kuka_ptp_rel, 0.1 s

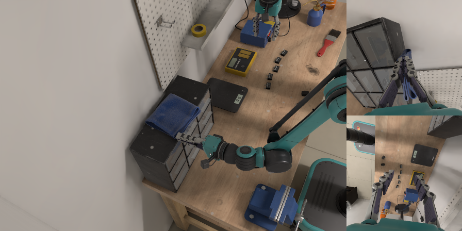R joints -9 30 102 0 90 -81, 624 -88 440, 0 0 -100, 100 -1 0, 60. L joints 27 53 154 70 30 18, 753 416 327, 98 -1 -17, 17 0 98, 2. Torso joints 310. Camera 340 890 1366, 39 -43 -82, -87 -48 -16

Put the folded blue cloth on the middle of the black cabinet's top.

L: GRIP(0.2)
